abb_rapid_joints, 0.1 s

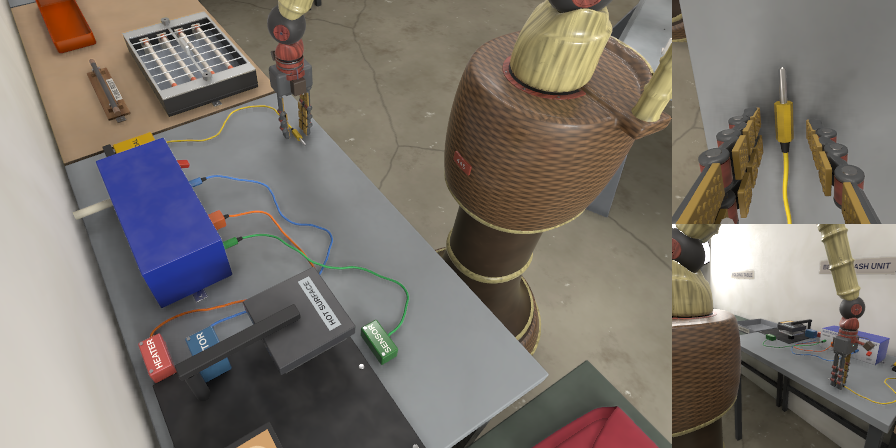R joints 37 35 34 88 1 22 -133, 481 -332 26, 1 0 -100, 100 9 1, 40. Torso joints 373. Base. Camera 787 594 802, -26 -58 -77, -91 42 -1
MoveAbsJ [36.5,34.9,33.9,88.0,0.6,22.4,-132.5], vmax, fine, tool0;
g_MoveTo 39.6;
Set_torso [373.3];
Set_base [0.0,0.0,0.0];

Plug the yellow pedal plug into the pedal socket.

MoveAbsJ [36.5,35.2,34.0,87.9,0.5,22.1,-132.5], vmax, fine, tool0;
g_MoveTo 8.6;
